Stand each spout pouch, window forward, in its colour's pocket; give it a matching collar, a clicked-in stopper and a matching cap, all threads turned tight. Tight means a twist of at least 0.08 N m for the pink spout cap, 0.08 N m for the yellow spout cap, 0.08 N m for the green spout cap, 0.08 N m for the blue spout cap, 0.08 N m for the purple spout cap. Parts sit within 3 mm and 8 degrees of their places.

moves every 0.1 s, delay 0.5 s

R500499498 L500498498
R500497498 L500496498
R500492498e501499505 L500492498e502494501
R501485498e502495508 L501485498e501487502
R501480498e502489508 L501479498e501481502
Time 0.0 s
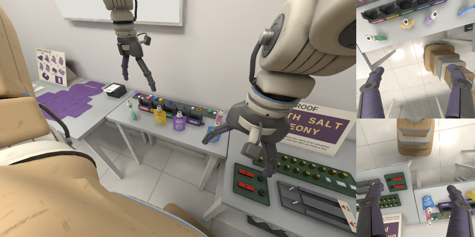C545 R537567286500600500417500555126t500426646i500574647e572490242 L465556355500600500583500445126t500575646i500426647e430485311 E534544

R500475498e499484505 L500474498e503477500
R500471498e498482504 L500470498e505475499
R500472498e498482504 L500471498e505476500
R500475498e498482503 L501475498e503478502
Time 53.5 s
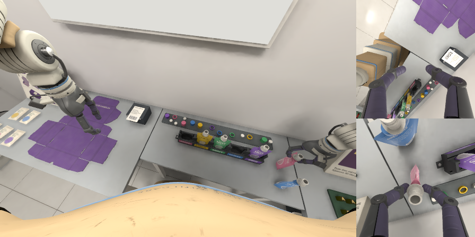C556 R641644292500600500422500562022t500481646i500520647e644541249 L434588304500600500468500595040t500529646i500472646e386510281 E500555

R499496499t500507498i500491497
R499493499500499500500
R498486501500497500500
R497477503501495499500
R493465506501492499500
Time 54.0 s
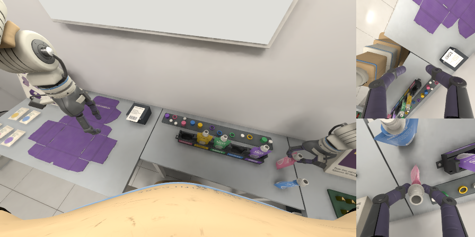C556 R641644292500600500422500562017t500483646i500517646e644541249 L434588304500600500468500595040t500529646i500472646e386510281 E500555

R489456508501488499500
R485455509501486499500
R483462508501486499500
R483470507501488499500
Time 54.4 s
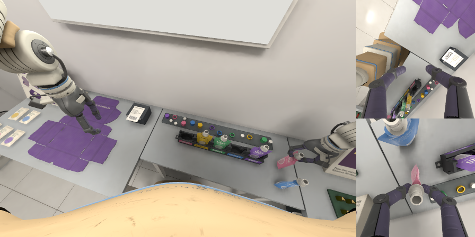C556 R641640292500600500420500560016t500484646i500517646e644540248 L433588304500600500468500595040t500529646i500472646e386510281 E500555

R483473507501489500500
R474469509502486500500e497482512 Le501500501
R463464511502481499500e495472517
R454462511503479499500e491468522
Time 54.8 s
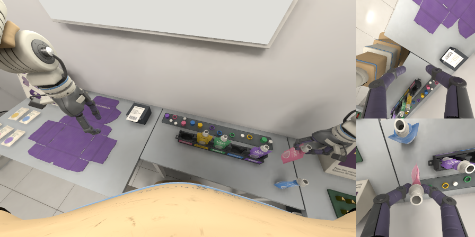C556 R636623296502600503410501544015t500485646i500517646e645537245 L433588304500600500468500595040t500529646i500472646e386510281 E500555

R448466510502478500500e489470525
R444472510502478500500e487471528
R443477509503478501500e482472530
R441481509503478501500e478472532
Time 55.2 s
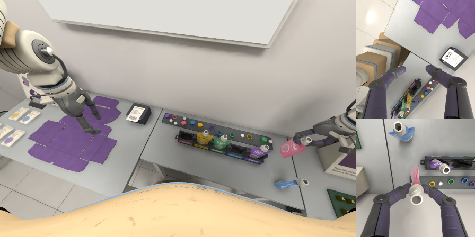C556 R625611300502600506403500525015t500485646i500517646e644531249 L433588304500600500468500595040t500529646i500472646e386510282 E500555

R440484509503478502500e474475534
R438488508502478502500e471478536
R438491508502478502500e468481536
R437495509502477503500e464485535
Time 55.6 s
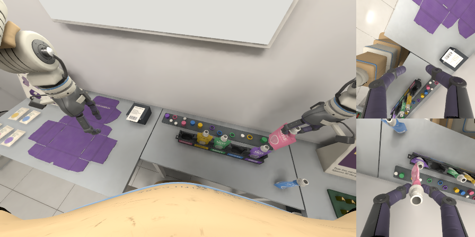C556 R607600304501600510400502498015t500485646i500517646e640522257 L434588304500600500468500595040t500529646i500472646e386510281 E500555

R437498509502478503500
R437501509502478503500
R437503509503478503500
R437508510503477504500
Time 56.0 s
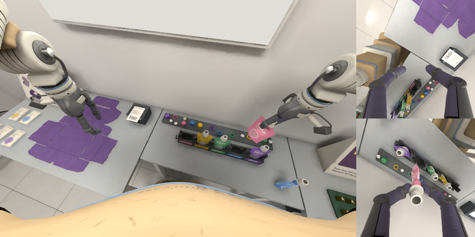C556 R584595308498599513405502468015t500485646i500517646e630512270 L434588304500600500468500595040t500529646i500472646e386510281 E500555

R438512512502476504500e456508529
R442519513502477504500e457514526
R446524514502477504500e459520524
R454529515502479504500e466525520
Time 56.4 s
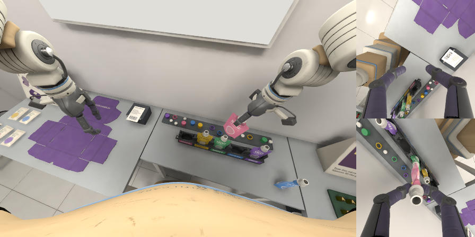C556 R559594312491599514420501440015t500485646i500517646e615506284 L434588304500600500468500595040t500529646i500472646e387510281 E500555

R462533516502480504500
R472533514502483504500
R481528512501487504500
R489520508501492503500
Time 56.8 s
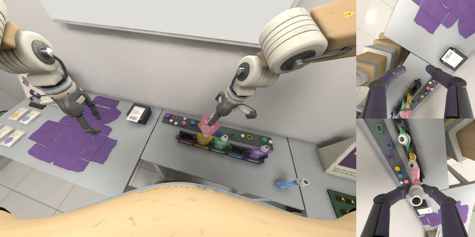C556 R535601317484598512443501418015t500485646i500517646e597508296 L434588304500600500468500595040t500529646i500472646e387510281 E500555

R495512504501495502500
R499505502
R500501500
hold
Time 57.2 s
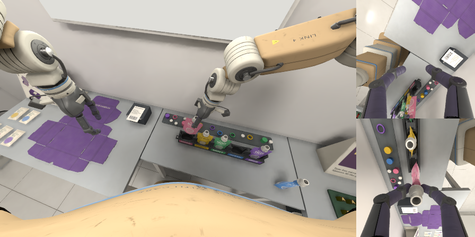C556 R521614324478597509466501406015t500485646i500517646e584518302 L434588304500600500468500595040t500529646i500472646e387510281 E500555

hold
hold
hold
hold
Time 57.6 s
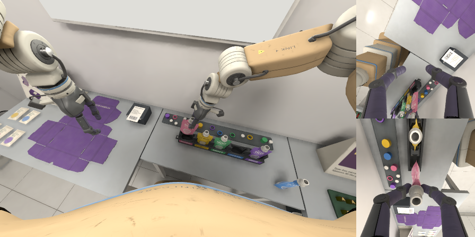C556 R519619326475597508472500404015t500485646i500517646e581523304 L434588304500600500468500595040t500529646i500472646e387510281 E500555

R503499498
hold
hold
R501498499
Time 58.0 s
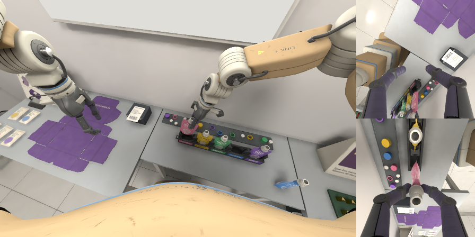C556 R519619326475597508472501404015t500485646i500517646e581524304 L434588304500600500468500595040t500529646i500472646e387510281 E500555

hold
R502500500500499500500
R506506502500497502500
R509511503500496503500
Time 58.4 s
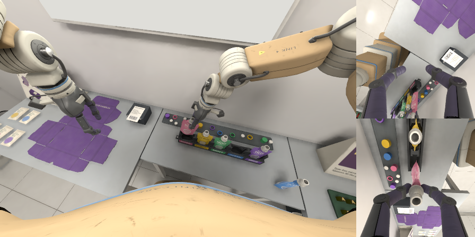C556 R519619326475597508472501404015t500485646i500517646e582524304 L434588304500600500468500595040t500529646i500472646e387510281 E500555

R509514501
R506517499499499499500
R499518499498500494500
R492519501497500490500
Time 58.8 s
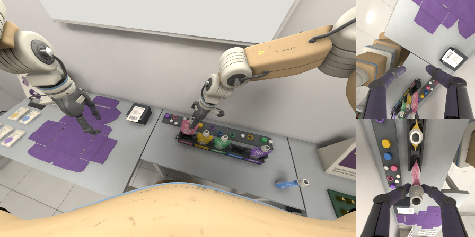C556 R519619326475597507473500404015t500485646i500517646e582524304 L434588304500600500468500595040t500529646i500472646e387510281 E500555

R488521502497500486500
R488522501496500486500
R491521501497501488500
R495519500499501492500
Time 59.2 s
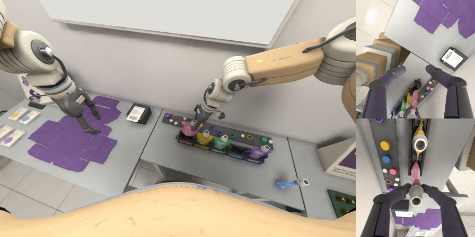C556 R522626327474596505476499403015t500485646i500517646e584528304 L434588304500600500468500595040t500529646i500472646e386510281 E500555

R499515499500500496500
R501509499
R502505499
R501501499
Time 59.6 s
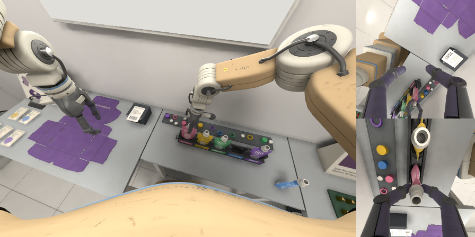C556 R518636328492600500476498403015t500485646i500517646e566534305 L434588304500600500468500595040t500529646i500472646e387510281 E500555

hold
hold
hold
Ri500493498
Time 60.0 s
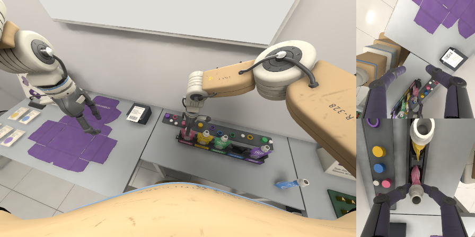C556 R517642328497600499476498403015t500485646i500517646e557540304 L434588304500600500468500595040t500529646i500472646e387510281 E500555

R501499499500499500500t500502499i500497499
Rt500499500i500501500
R501499499500500500500t500497500i500503500
Rt500495500i500504500
R502497498t500487500i500512500
R501485498t500489500i500510500
R504474498i500507500
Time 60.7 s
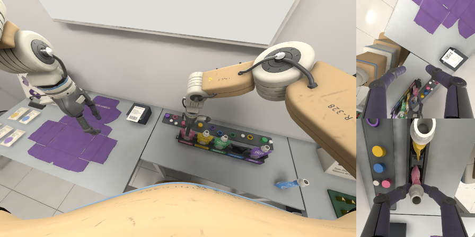C556 R517642328497600499476498403015t500485646i500517646e557540304 L434588304500600500468500595040t500529646i500472646e387510281 E500555

R521471496t500498500i500502500
R540475492500499500500
R554481483500497500500
R559488475500497499500
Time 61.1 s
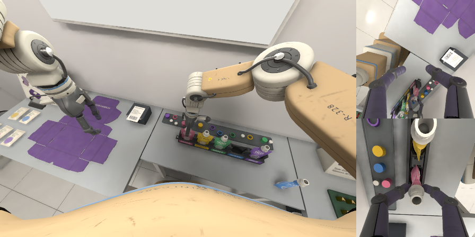C556 R517642328497600499476498403026t500479646i500521647e557540304 L434588304500600500468500595040t500529646i500472646e387510281 E500555

R561493469499497499500
R559495468499497499500
R560496466500497499500
R558497466500497499500e558503479
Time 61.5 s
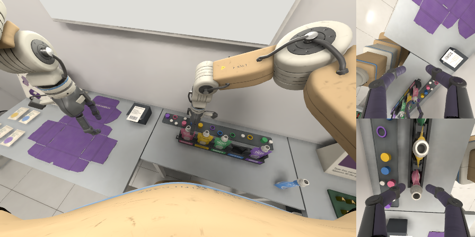C556 R525632327497600500476499403040t500471646i500528647e567531305 L434588304500600500468500595040t500529646i500472646e388510281 E500555

R557497466499497499500e557508474
R554498468499497499500e555512469
R551499469e550510465
R549499470500498499500
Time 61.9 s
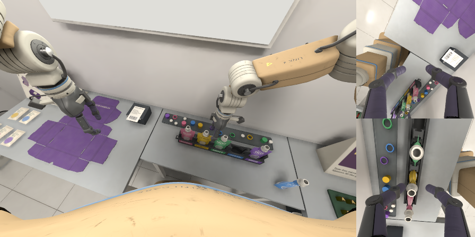C556 R548628316498600500481499402040t500471646i500528647e591526303 L434588304500600500468500595040t500529646i500472646e387510281 E500555

R547499470500497499500e541509457
R546499471e541513450
R545499471500499499500
R546499472500499498500
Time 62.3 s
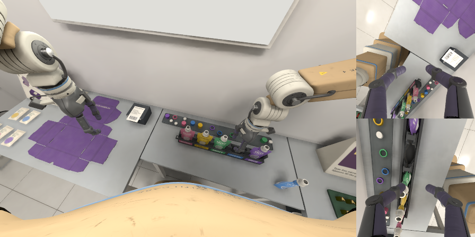C556 R573628302499600500485500401040t500471646i500528647e620529288 L434588304500600500468500595040t500529646i500472646e386510281 E500555

R545499472
R544499472
R543500471500500500500
R542500471
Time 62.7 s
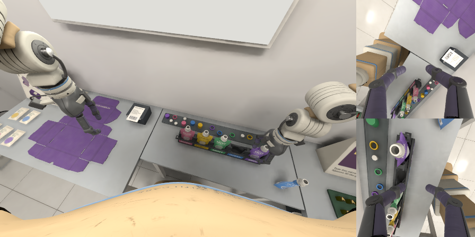C556 R590628292499600500488500401040t500471646i500528647e634532274 L434588304500600500468500595040t500529646i500472646e386510281 E500555

R541500472e501510447
R538499474e498500457
R531499479e497494470
R522499486e497496480
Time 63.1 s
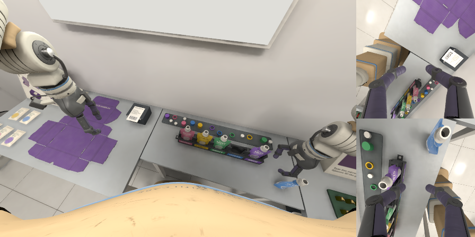C556 R609628281500600500489500401040t500471646i500528647e645538248 L434588304500600500468500595040t500529646i500472646e386510281 E500555

R511499493e499497492
hold
R499498499
R499498499
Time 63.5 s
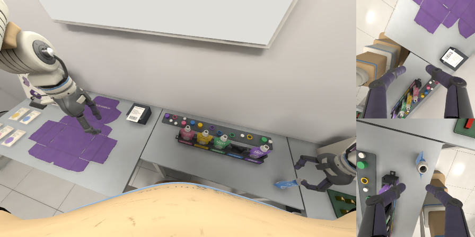C556 R626628270499600500489500401040t500471646i500528647e645542225 L434588304500600500468500595040t500529646i500472646e386510282 E500555

R499499499
R498504499
R498510500500501499500
R498516500e503495511
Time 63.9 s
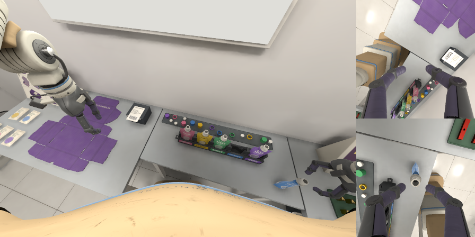C556 R632628266499600500489500401040t500471646i500528647e645540219 L434588304500600500468500595040t500529646i500472646e386510282 E500555

R498519500e502495512
R498521499e501499512
R499520499e501503509
R499516499
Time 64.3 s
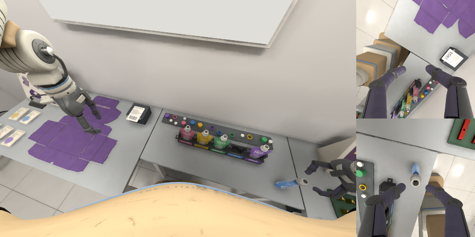C556 R632629266500600500489500401040t500471646i500528647e645540219 L434588304500600500468500595040t500529646i500472646e386510282 E500555

R499512499
R499507499
R499503498
R499500499
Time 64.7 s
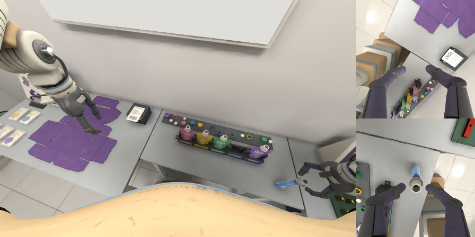C556 R631637267501600499488499401040t500471646i500528647e645539224 L434588304500600500468500595040t500529646i500472646e386510282 E500555

hold
hold
hold
hold
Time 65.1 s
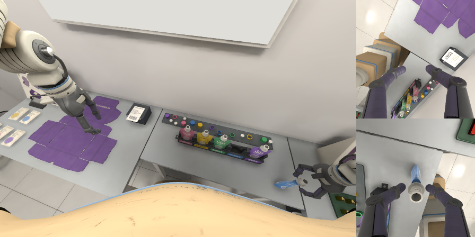C556 R631643267500600500488500401040t500471646i500528647e646540227 L434588304500600500468500595040t500529646i500472646e386510282 E500555

hold
R497498499
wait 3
Rt500505500i500495500
hold
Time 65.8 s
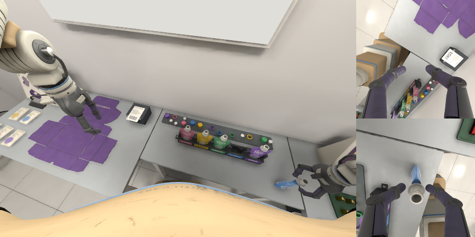C556 R631644267500600500488500401040t500471646i500528647e646540227 L434588304500600500468500595040t500529646i500472646e386510282 E500555

Rt500505500i500495500
Rt500505500i500495500
Rt500505500i500495500
Rt500505500i500495500
Rt500505500i500495500
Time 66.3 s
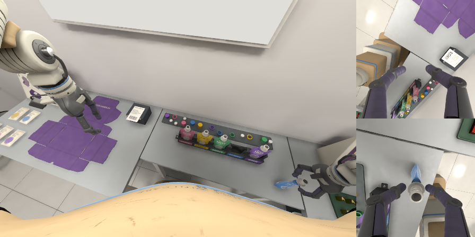C556 R631644267500600500488500401036t500474646i500526647e646540227 L434588304500600500468500595040t500529646i500472646e386510282 E500555

Rt500505500i500495500
Rt500503500i500499500
Rt500503499i500495498
Rt500505497i500491496
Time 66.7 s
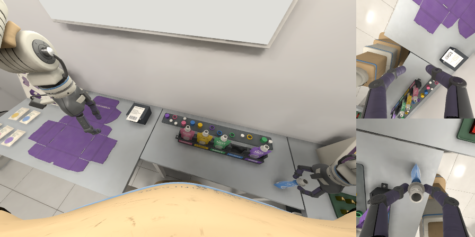C556 R631644267500600500488500401024t500480646i500521647e646540227 L434588304500600500468500595040t500529646i500472646e386510282 E500555

hold
R499497500t500506498i500490497
R498495502
R496491506500501501500
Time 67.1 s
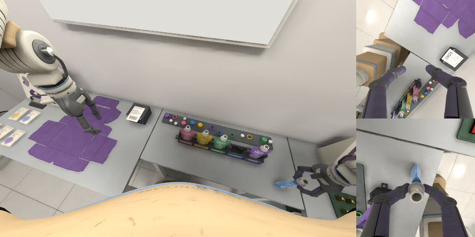C556 R631643267500600500488500401019t500483647i500519647e646540227 L434588304500600500468500595040t500529646i500472646e386510282 E500555

R494486511501502502500
R489479517501503504500
R483472522501503505500
R476468525501504507500
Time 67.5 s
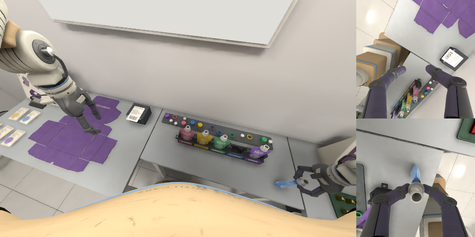C556 R631643267500600500488500401016t500484646i500517646e646540227 L434588304500600500468500595040t500529646i500472646e386510282 E500555

R470467525501504507500
R466469523501505507500
R464470522501505508500
R462472521501505508500
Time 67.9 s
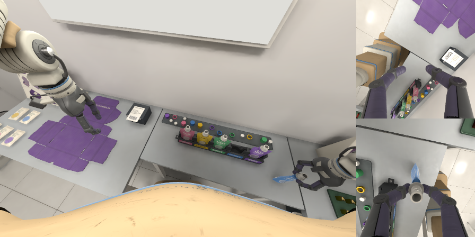C556 R628637272497600501485500401016t500484646i500516646e646540228 L434588304500600500468500595040t500529646i500472646e386510282 E500555

R461475521502504507500
R460479523502503506500
R462484524501502505500
R464491526501502504500
